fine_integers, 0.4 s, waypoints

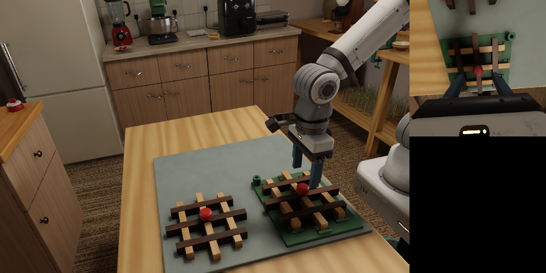R 430 33 116, 0 0 -100, 0 -100 0, 68. Base. Camera 744 516 554, -14 -85 -51, -97 21 -9
43003,3278,11578,-31366,-21,-35,6842,0,0,0

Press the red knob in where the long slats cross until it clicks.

43024,3283,16136,-31368,-17,-10,7956,12,0,0
